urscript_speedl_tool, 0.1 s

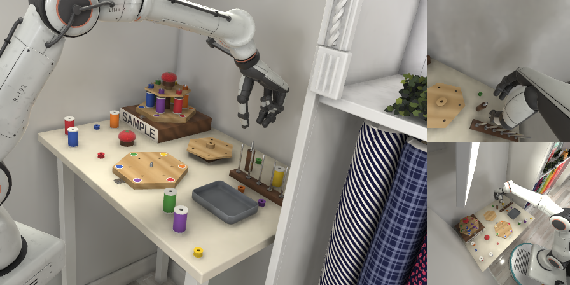R 167 417 1121, 0 100 -1, 83 1 56, 42, tips 21 35 176, 34 98 178, 9 98 178, -14 57 94, -31 56 85. Camera 587, 5 41 91, 99 -12 0

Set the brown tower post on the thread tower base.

speedl(in_tool([0.011, 0.018, 0.103, 0.00, 0.00, 0.00]), a=5)
rq_move(176)
set_thumb([0.000, 0.000, 0.000])
set_index([0.000, 0.000, 0.000])
set_middle([0.000, 0.000, 0.000])
set_ring([0.000, 0.000, 0.000])
set_little([0.000, 0.000, 0.000])
